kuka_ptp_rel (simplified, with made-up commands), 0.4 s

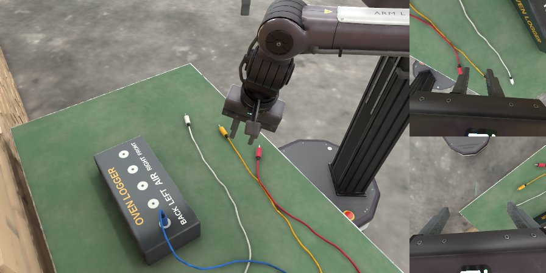R joints 145 -10 -133 96 -29 49 -158, 437 71 287, 0 0 -100, 0 100 0, 110. L joints 91 83 -97 101 -74 5 1, 443 421 146, 13 -15 -98, 95 -27 16, 31. Torso joints 811. Camera 507 919 683, 3 -68 -74, -100 -4 0

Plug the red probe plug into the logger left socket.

R: PTP_REL {A1 -0.25, A2 -0.10, A3 -0.12, A4 -0.06, A5 0.06, A6 -0.19, A7 -0.01}
L: PTP_REL {A1 -4.43, A2 -2.04, A3 -7.52, A4 -3.24, A5 7.03, A6 12.86, A7 3.49}
SET_torso({t1 1.7})
